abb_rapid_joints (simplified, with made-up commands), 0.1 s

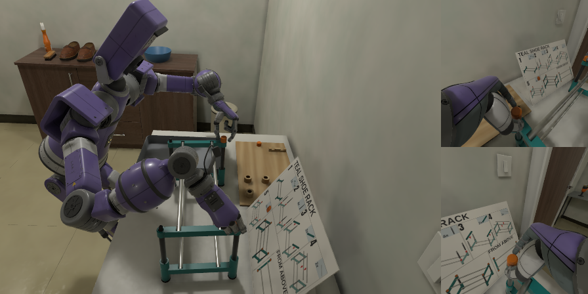R joints 83 57 -25 98 45 -87 76, 617 -373 233, 33 33 -88, 66 -75 -4, 17, tips 15 24 124, 15 69 125, 7 43 67, -11 42 59. L joints 100 43 -54 123 62 -80 77, 501 35 233, -5 -47 -88, -100 6 2, 17, tips 15 -24 124, 15 -69 125, 7 -43 67, -10 -42 60. Torso joints 365. Base. Camera 658 -914 830, -15 82 -56, 98 20 4
T_ROB_R: MoveAbsJ [82.6,56.5,-24.8,98.3,45.2,-87.0,75.9], v10, fine, tool0;
T_ROB_R: g_MoveTo 17.2;
T_ROB_R: Set_thumb [15.4,24.3,124.3];
T_ROB_R: Set_index [15.1,69.3,125.5];
T_ROB_R: Set_middle [6.9,43.5,67.5];
T_ROB_R: Set_ring [-10.7,42.1,59.4];
T_ROB_L: MoveAbsJ [100.2,43.1,-54.2,123.3,62.0,-80.0,77.5], v10, fine, tool0;
T_ROB_L: g_MoveTo 16.9;
T_ROB_L: Set_thumb [15.5,-24.4,124.2];
T_ROB_L: Set_index [15.3,-69.1,125.2];
T_ROB_L: Set_middle [6.8,-43.4,67.0];
T_ROB_L: Set_ring [-9.9,-41.6,59.9];
Set_torso [365.2];
Set_base [0.0,0.0,0.0];

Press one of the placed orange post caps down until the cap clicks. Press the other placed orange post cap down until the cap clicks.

T_ROB_R: g_MoveTo 17.9;
T_ROB_R: Set_thumb [15.6,24.6,124.3];
T_ROB_R: Set_index [15.2,68.8,125.4];
T_ROB_R: Set_middle [5.9,43.6,72.8];
T_ROB_R: Set_ring [-9.7,41.1,64.3];
T_ROB_L: g_MoveTo 17.7;
T_ROB_L: Set_thumb [15.6,-24.2,124.2];
T_ROB_L: Set_index [15.3,-69.3,125.2];
T_ROB_L: Set_middle [5.8,-43.5,72.8];
T_ROB_L: Set_ring [-9.9,-40.1,64.8];
